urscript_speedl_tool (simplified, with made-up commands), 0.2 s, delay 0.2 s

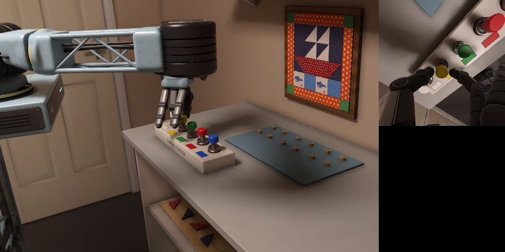R -60 439 1304, 0 100 0, -40 0 -92, 35, tips 0 -31 176, 30 125 157, 0 28 178, -30 118 163. Base. Camera 541, -3 35 94, 100 8 0

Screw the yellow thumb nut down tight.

speedl(in_tool([0.003, 0.000, -0.002, 0.00, 0.00, -0.07]), a=5)
rq_move(196)
set_thumb([0.000, 0.000, 0.000])
set_index([0.000, 0.000, 0.000])
set_middle([0.000, 0.000, 0.000])
set_ring([0.000, 0.000, 0.000])
set_base([0.000, 0.000, 0.00])
